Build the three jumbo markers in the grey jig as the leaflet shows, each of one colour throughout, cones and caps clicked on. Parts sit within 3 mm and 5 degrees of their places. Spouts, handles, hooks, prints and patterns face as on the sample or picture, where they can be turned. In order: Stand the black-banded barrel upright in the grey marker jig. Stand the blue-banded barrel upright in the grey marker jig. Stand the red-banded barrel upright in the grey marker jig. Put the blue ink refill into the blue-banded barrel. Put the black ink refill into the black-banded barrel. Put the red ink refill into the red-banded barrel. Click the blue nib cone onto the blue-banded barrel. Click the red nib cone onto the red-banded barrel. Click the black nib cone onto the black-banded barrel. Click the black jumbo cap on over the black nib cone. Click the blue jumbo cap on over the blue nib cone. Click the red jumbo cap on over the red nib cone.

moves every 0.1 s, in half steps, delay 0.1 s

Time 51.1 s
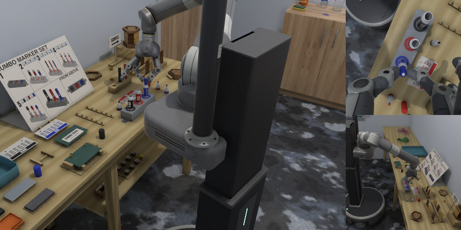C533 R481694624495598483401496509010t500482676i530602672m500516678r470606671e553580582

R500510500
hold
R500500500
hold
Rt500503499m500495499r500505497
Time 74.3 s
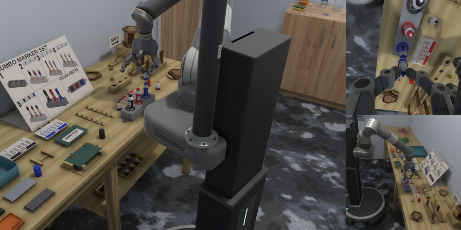C533 R481682623501598518404496528007t500483676i530603672m500514678r470603672e550556570

R497522501
R500522500
R502520501
R500518500
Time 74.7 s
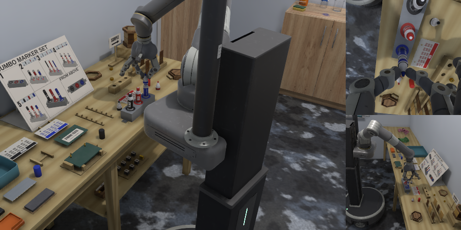C533 R481687623502598517404497528007t500483676i530603672m500514678r470603672e548559572

R500514500
R500508500
hold
hold
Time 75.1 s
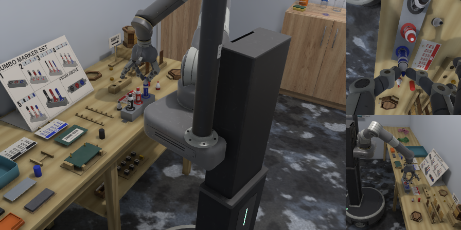C533 R481690623501598517404496528007t500483676i530603672m500514678r470603672e547561573

R500504500t500508497i500501500m500489496r500501499
R500508500t500516494i500502499m500477490r500502499
R500516500t500524488i500499500m500465481r500501500
R501524503t500525487i500496502m500462478r500496502
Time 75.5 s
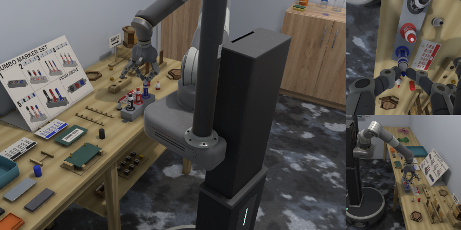C533 R481691624501598518404496528005t500485676i530604672m500514678r470605671e547561573

R501528503i500494503r500494503
R502534501i500494503
R502534501i500495503r500495502
R502530501
